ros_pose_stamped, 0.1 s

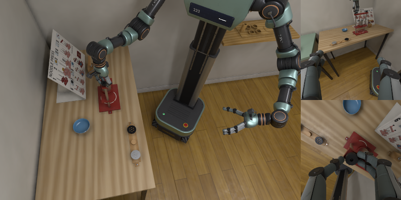R 585 -362 271, 0 0 -100, -21 -98 0, 31, tips 0 -24 145, 12 23 147, -12 24 147. L 445 301 255, 29 -86 -41, -96 -27 -11, 126, tips 0 75 145, 12 -74 147, -12 -74 147. Base. Camera 1066 151 1152, -49 -23 -84, -49 87 5
right_pose: {position: {x: 0.5854, y: -0.3620, z: 0.2713}, orientation: {x: -0.994, y: 0.106, z: -0.002, w: 0.002}}
right_gripper: {position: 0.0307}
right_thumb: {thumb_x: 0.0000, thumb_y: -0.0243, thumb_z: 0.1453}
right_index: {index_x: 0.0115, index_y: 0.0233, index_z: 0.1467}
right_middle: {middle_x: -0.0115, middle_y: 0.0236, middle_z: 0.1470}
left_pose: {position: {x: 0.4448, y: 0.3014, z: 0.2545}, orientation: {x: 0.651, y: -0.531, z: 0.459, w: 0.288}}
left_gripper: {position: 0.1261}
left_thumb: {thumb_x: 0.0000, thumb_y: 0.0751, thumb_z: 0.1454}
left_index: {index_x: 0.0115, index_y: -0.0741, index_z: 0.1465}
left_middle: {middle_x: -0.0115, middle_y: -0.0741, middle_z: 0.1465}
base: {forward: 0.0000, left: 0.0000, turn_left: 0.000}

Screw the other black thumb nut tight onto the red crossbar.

right_pose: {position: {x: 0.5841, y: -0.3629, z: 0.2714}, orientation: {x: -0.990, y: -0.142, z: -0.001, w: 0.002}}
right_gripper: {position: 0.0314}
right_thumb: {thumb_x: 0.0000, thumb_y: -0.0244, thumb_z: 0.1453}
right_index: {index_x: 0.0115, index_y: 0.0235, index_z: 0.1467}
right_middle: {middle_x: -0.0115, middle_y: 0.0234, middle_z: 0.1469}
left_pose: {position: {x: 0.4449, y: 0.3014, z: 0.2544}, orientation: {x: 0.652, y: -0.531, z: 0.458, w: 0.288}}
base: {forward: -0.0001, left: 0.0002, turn_left: 0.000}
